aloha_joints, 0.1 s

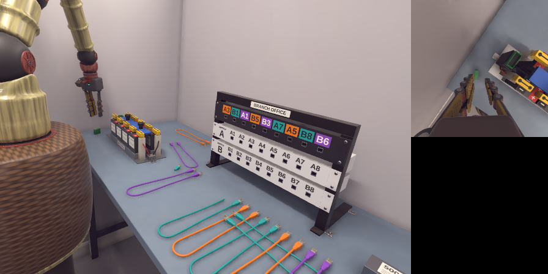R joints -47 36 2 109 -6 27 25, 444 428 117, 10 3 -99, 47 -88 2, 28. Torso joints 312. Base. Camera -89 -748 440, 73 60 -33, 65 -75 9
[-0.824, 0.627, 0.041, 1.898, -0.110, 0.478, 0.433, 0.22, 0.312, 0.000, 0.000, 0.000]

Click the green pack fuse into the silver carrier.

[-0.840, 0.681, 0.075, 1.876, -0.134, 0.395, 0.563, 0.22, 0.312, 0.000, 0.000, 0.000]
